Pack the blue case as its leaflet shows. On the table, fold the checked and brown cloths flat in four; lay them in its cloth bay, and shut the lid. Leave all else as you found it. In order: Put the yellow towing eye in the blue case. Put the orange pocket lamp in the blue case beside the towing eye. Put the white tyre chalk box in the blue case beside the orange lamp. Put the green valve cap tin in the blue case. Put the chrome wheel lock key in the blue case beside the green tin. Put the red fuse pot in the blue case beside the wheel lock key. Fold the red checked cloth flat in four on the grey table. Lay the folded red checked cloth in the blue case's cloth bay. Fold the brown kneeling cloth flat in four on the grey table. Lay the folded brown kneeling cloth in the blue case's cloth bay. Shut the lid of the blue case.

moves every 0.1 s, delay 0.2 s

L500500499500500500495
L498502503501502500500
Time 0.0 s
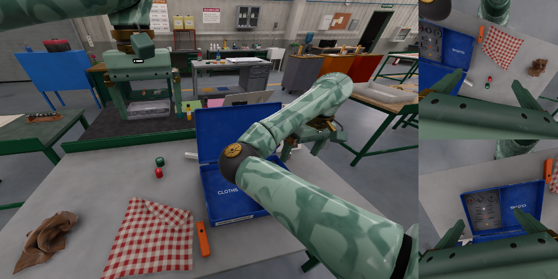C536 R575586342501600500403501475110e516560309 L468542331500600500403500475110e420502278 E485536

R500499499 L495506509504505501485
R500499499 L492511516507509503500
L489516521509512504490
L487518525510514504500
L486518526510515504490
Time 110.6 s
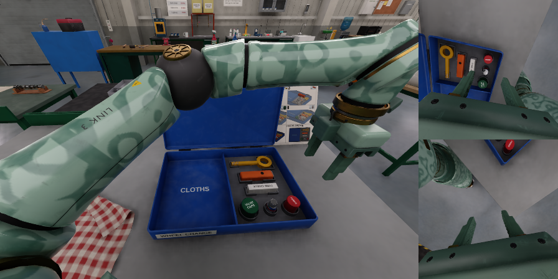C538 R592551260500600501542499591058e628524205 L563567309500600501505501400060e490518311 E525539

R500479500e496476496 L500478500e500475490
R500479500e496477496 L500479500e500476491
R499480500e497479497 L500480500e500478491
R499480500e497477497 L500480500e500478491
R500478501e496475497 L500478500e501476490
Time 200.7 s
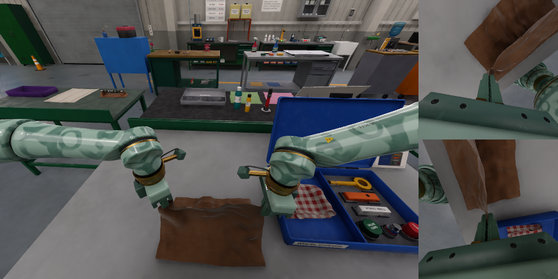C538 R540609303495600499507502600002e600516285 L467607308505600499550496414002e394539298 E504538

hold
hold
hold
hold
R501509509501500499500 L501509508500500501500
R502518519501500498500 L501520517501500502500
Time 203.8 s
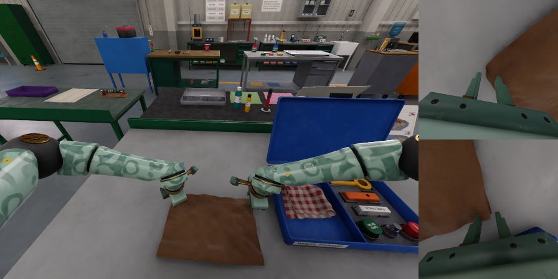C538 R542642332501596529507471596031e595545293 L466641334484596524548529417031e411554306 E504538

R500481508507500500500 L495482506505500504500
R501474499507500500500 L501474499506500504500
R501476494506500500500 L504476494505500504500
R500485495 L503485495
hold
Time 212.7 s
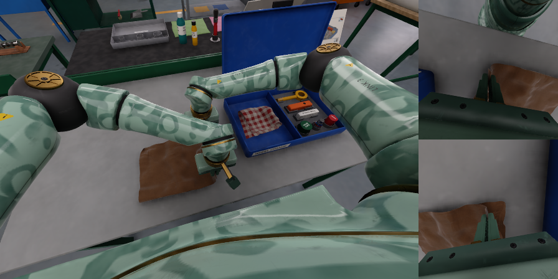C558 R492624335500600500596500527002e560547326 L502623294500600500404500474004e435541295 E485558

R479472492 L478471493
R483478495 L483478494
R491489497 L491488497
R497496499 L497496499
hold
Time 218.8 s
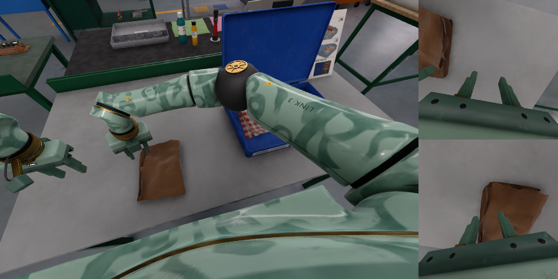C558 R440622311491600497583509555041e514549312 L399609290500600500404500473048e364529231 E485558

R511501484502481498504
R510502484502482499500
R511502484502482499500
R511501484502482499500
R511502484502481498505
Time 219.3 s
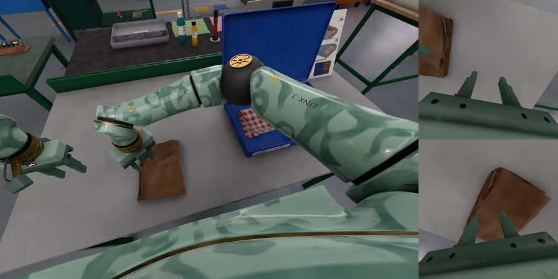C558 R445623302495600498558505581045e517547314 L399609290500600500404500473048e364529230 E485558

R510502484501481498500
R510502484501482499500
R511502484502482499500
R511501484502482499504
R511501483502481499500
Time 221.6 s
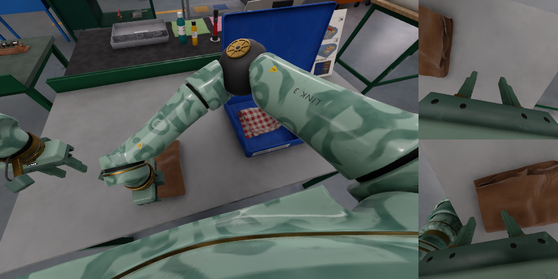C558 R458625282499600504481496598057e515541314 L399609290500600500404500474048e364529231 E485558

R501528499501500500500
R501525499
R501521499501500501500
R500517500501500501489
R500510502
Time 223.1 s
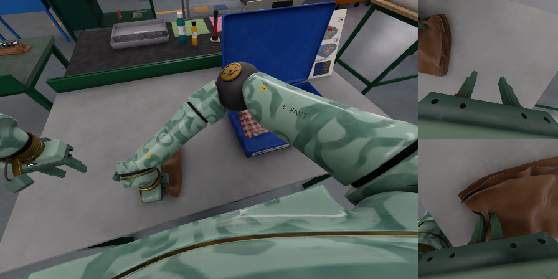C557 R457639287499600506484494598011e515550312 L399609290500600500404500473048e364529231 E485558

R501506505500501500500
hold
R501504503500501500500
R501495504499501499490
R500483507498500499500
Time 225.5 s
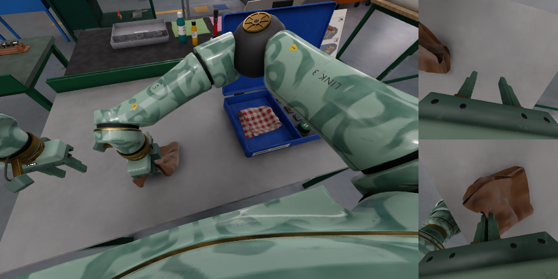C558 R456614295500600500482500598003e520533317 L399609290500600500404500473048e364529231 E485558

R502488505
R505476512
R511466519
R517463524500499500500
R521461528
R524462529
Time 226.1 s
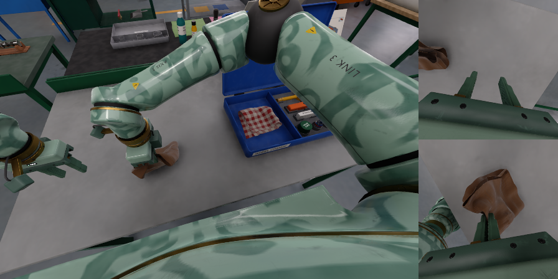C558 R461602303500600500481500598003e527525319 L399609290500600500404500473048e364529231 E485558

R529465530
R534469532500499499500
R538475533
R540480534500499500500
R542483534500499500500
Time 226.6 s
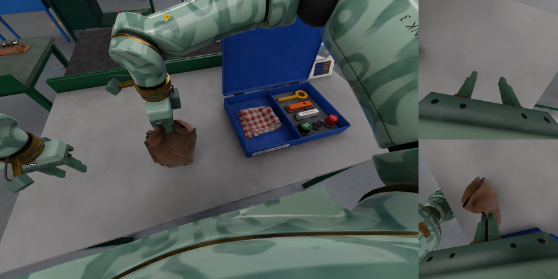C558 R476585319500600500480500598003e546514322 L399609290500600500404500473048e364529231 E485558

R543484534
R543484534500499499500
R542484535
R542484535500499499500
R543485534
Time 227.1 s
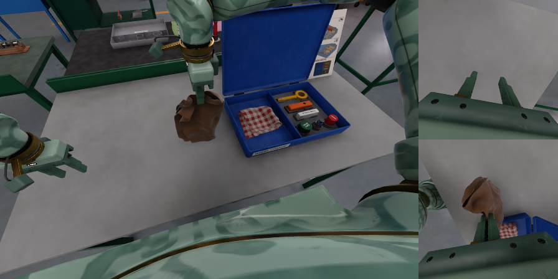C558 R498577336499600500478500598003e568509321 L399609290500600500404500473048e364529231 E485558

R543487534
R544489535501499500500
R544491535
R544493535500499499500
R544495536500499499500
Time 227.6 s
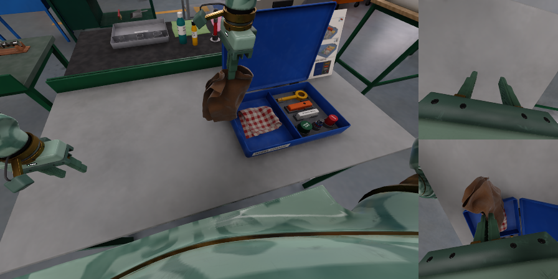C558 R519571352499600500477500597003e580508318 L399609290500600500404500473048e364529231 E485558

R543497535
R542501534501499499500
R539505533501498499500
R533512530
R527518526
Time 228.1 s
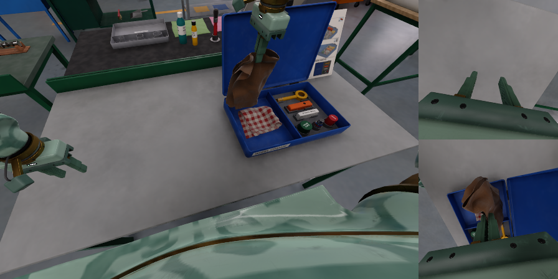C558 R542570370500600500475500597003e588509315 L399609290500600500404500473048e364529231 E485558

R521524520500499500500
R516529513
R508532500
R500532486500500500500
R497529475499500500500
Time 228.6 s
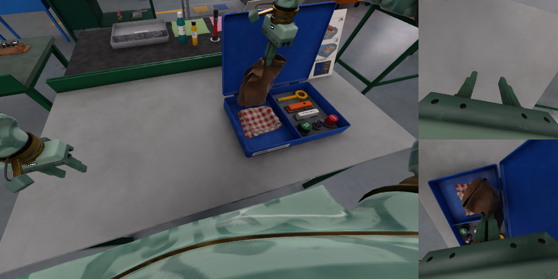C558 R554583380500600499474501597003e588518318 L399609290500600500404500473048e364529231 E485558

R500528469498500499500
R505526465497500499500
R508525463
R510524464497500500500
R510526465497500500500
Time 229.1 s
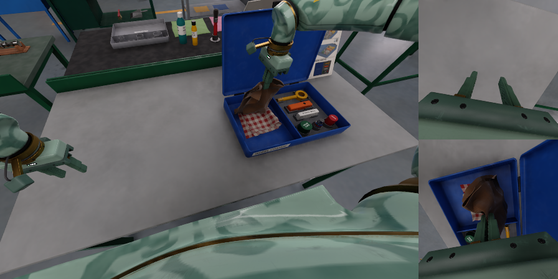C558 R555598365501600497474504596003e599523314 L399609290500600500404500473048e364529231 E485558

R509526469497500499500
R508527473497500499500
R507528475496500499500
R507529476497500499500
R506528478497500499500
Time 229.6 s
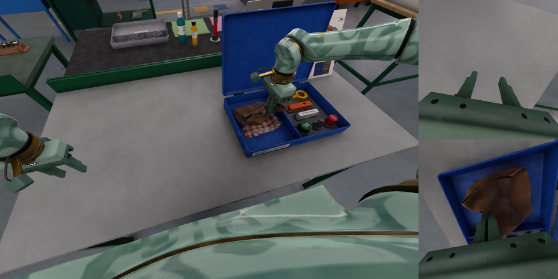C558 R559611350503600492474508596003e606528310 L399609290500600500404500473048e364529231 E485558

R505526482497500500500
R504524485
R503523487498500500500
R503521488498500499500
R503519490
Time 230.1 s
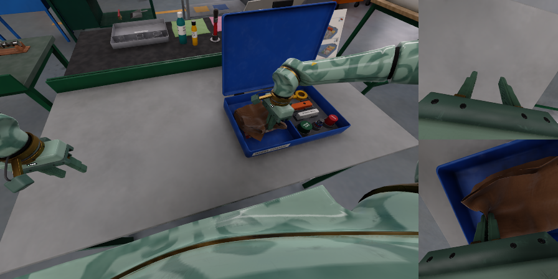C558 R561625340503599487474513596003e608534308 L399609290500600500404500473048e364529231 E485558

R502512494
hold
hold
R500499499
hold
hold
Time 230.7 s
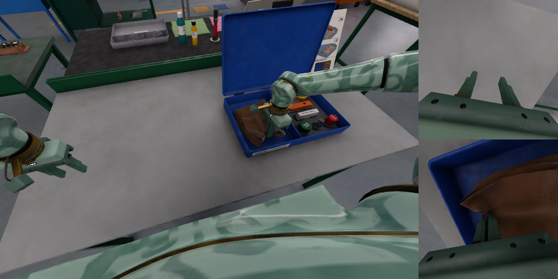C558 R562631337504599486474515596003e608538308 L399609290500600500404500473048e364529231 E485558

hold
R500499500499500500526
hold
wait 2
R500501498500500500497
R502504493
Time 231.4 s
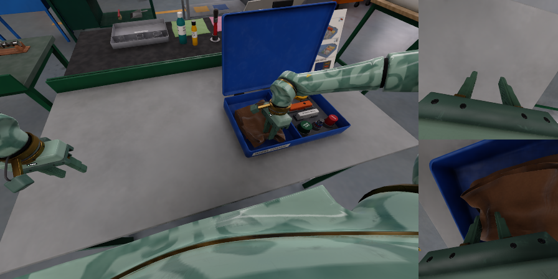C558 R562631337504599485474515595029e608538308 L399609290500600500404500473048e364529231 E485558

R504506486500500500496e509506492
R505503482
R506495482
R503480490
R501467497
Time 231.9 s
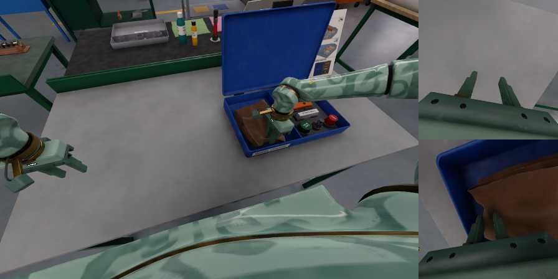C558 R564633331504599485474515595022e611539306 L399609290500600500404500473048e364529231 E485558

R500459501
R500458501
R500465501
R500474500
R500486500
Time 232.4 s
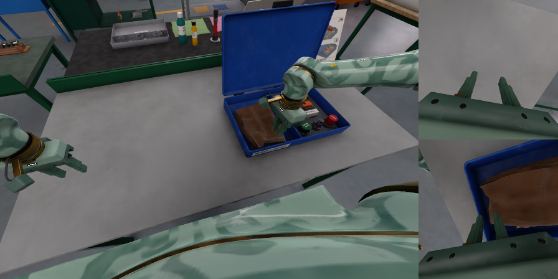C558 R564614330504599486474515595022e617532300 L399609290500600500404500473048e364529231 E485558

hold
R500499500
hold
hold
hold
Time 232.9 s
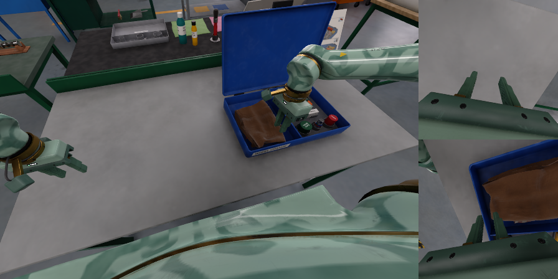C558 R564610330504599485474515595022e617531299 L399609290500600500404500473048e364529231 E485558

R501492511504500501506
R502483523508500502517
R503474536512500503500
R504469543514500504511
R504465548515500504500
R504465548515500504511
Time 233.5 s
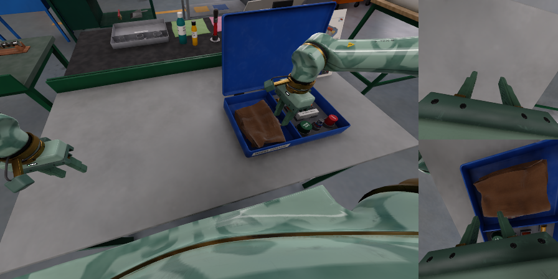C558 R565602342501600497474503596050e618529298 L399609290500600500404500473048e364529231 E485558

R503464548516500504500
R503464548516500504511
R503464548516500505500e495490503
R504464547516500505510
R504463548516500504500
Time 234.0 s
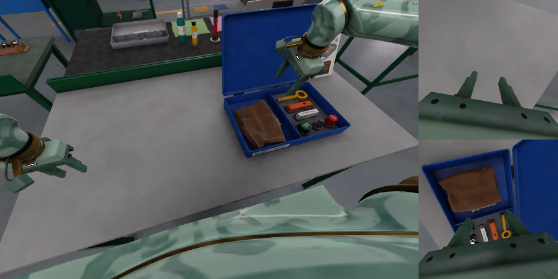C558 R567586364494597522475477594072e617526298 L399609290500600500404500473048e364529231 E485558

R504463548516500504511
R503464548516500504500
R503463547516500504511
R503463547516500505500
R503464545516500505506
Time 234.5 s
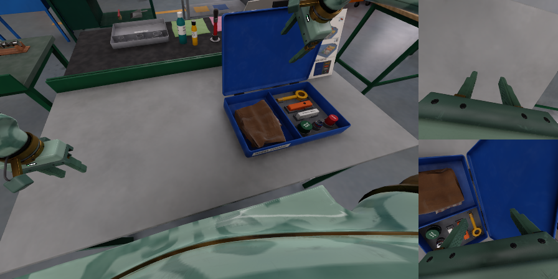C558 R569567389487587548477451584093e613522302 L399608290500600500404500473048e364529231 E485558

R503470538513500504500
R502477528510500502500
R501488515506500501500
hold
hold
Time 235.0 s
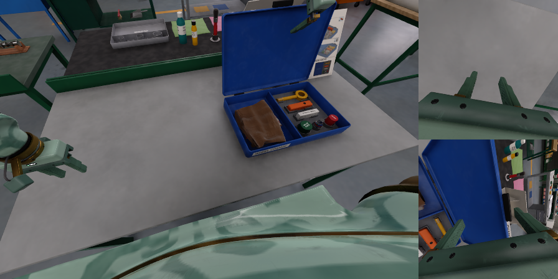C558 R571550411482572567481430569110e607521307 L399608290500600500404500473048e364529231 E485558

hold
hold
R498508507
R496515514
R494520519
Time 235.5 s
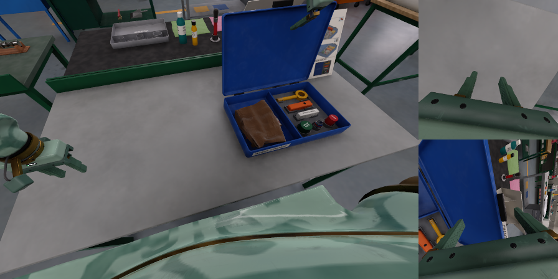C557 R571551413482571568481429568110e606521308 L399608290500600500404500473048e364529231 E485558

R494520520
R494520518
R496517512500500500475
R501505495
R507492477501500500464
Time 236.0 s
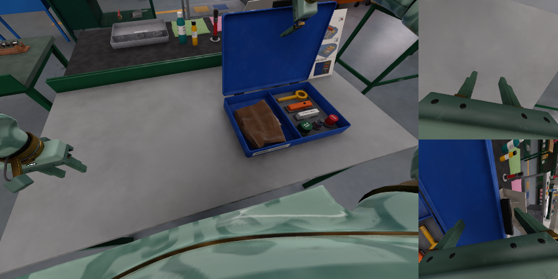C558 R568561422482571568481430569102e598526315 L399608290500600500404500473048e364529231 E485558

R512494460
R515501452497500499486
R515503450
R516508451497500500491
R515509450497499501500
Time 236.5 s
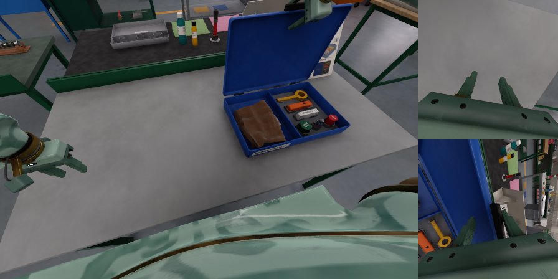C557 R573554407481569570482428567056e611524305 L399609290500600500404501473048e364529231 E485558

R515510450497498502494
R514511450498497504500
R513513450498497505496
R512517451498496505500
R512521453498494505500
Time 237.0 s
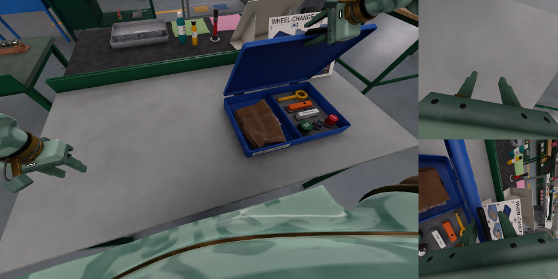C558 R580560378475570567484429568039e629532280 L399608290500600500404500473048e364529231 E485558

R512524456500493505500e513523451
R511527458502493505500e509527450
R509530460505493506500e505527449
R508532463507493506497
R508537466508494505500
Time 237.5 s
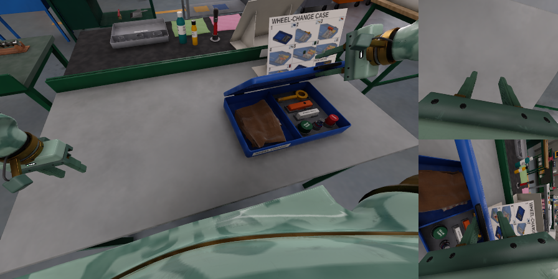C558 R585573356462565565483425564039e635545255 L399608290500600501404500474048e364529231 E485558

R507538471509494504503e494523456
R507541474509495503500e491524461
R506542477509496502500e488527466
R505540481508497500500e487526474
R505539485507498499500e486527479
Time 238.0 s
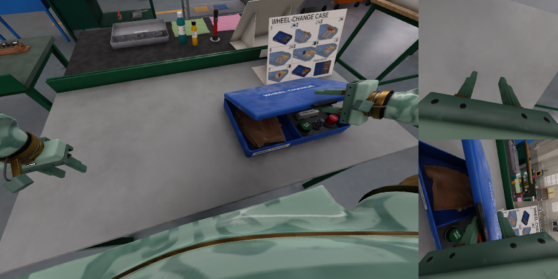C558 R589591343452553570483416551039e633554236 L399608290500600500404500473048e364529231 E485558

R504533490506499499500
R503527493505499499504
R502524494504499498500
R502523494503500498500
R504518491502500499500
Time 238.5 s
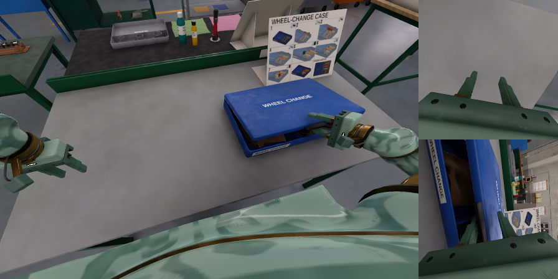C558 R590609336450545574481411541043e626567226 L399608290500600500404500473048e364529231 E485558

R505511487502500499500
R507504484
R508499482
R508496484497500498497
R507494488493500497500
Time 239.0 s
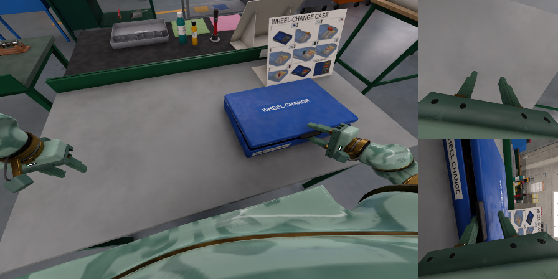C558 R592616330451543576479410537043e620574220 L399608290500600500404500473048e364529231 E485558

R505491492489501494494
R504488494486502492488e529441515
R502487496484502491500e527440524
R500488498484501490494
R500491501484502490500
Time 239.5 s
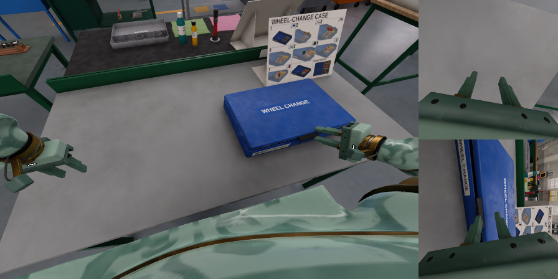C557 R596611325458560568472420553029e627557220 L399608290500600500404500473048e364529231 E485558

R499494503483502491493
R498498507483503491500
R497500509483503490494
R495503512484502489500
R494504513484502490490
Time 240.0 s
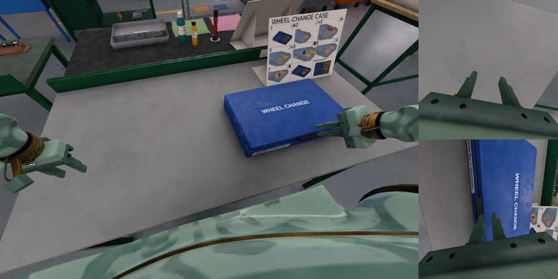C557 R595608327472583547462445574009e635539235 L399608290500600500404500473048e364529231 E485558

R494505514484502490500
R495506513485502491500
R495510509488502493500
R496514506493501495500
R498518503497500498500
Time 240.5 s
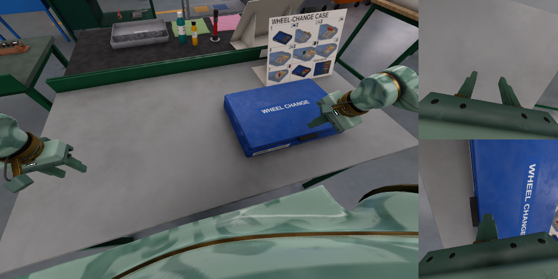C558 R593611334489597521458477588000e635537264 L399608290500600500404500473048e364529230 E485558

R500520501
R500518499500500500500
R500515499
R500514500
R500515500
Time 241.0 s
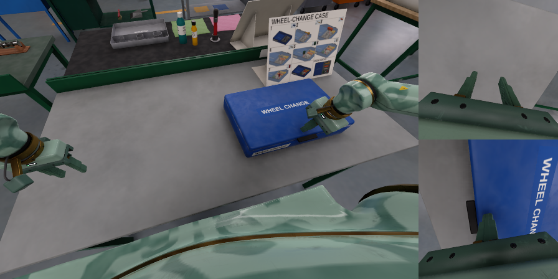C557 R592620335492598518458480588000e633538270 L399608290500600500404500473048e364529231 E485558

R500516500
hold
hold
hold
R500506500
R500496500
